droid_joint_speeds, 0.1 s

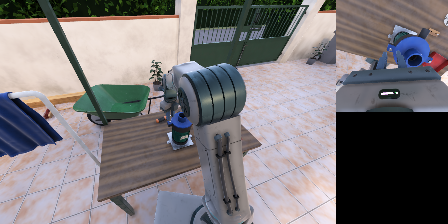R joints -42 22 -22 99 9 60 149, 508 204 257, 0 -1 -100, 74 -67 1, 26. Torso joints 473. Base. Head 7 42. Camera 6 160 751, 73 9 -67, 12 -99 0

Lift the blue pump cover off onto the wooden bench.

[-0.04, 0.04, 0.02, 0.09, 0.01, -0.15, 0.01, 0.77, 0.000, 0.000, 0.000, 0.00, 0.00, 0.00]
